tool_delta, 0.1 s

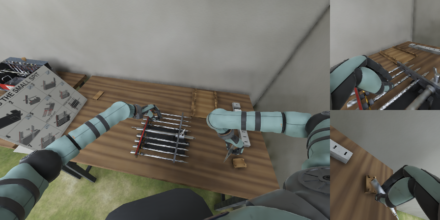R 315 586 269, 7 100 -5, 84 -9 -53, 9, tips 13 28 104, 13 50 105, 3 49 105. L -28 535 415, 60 78 -17, -40 11 -91, 3, tips 13 -31 105, 18 -47 105, 3 -47 105. Base. Camera 680, 1 75 66, 100 -1 0

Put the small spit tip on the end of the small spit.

R499491499497505472491t500525489i503481492m500493497 L500500500500500500501t500500499i499499500m500500501 B500500500
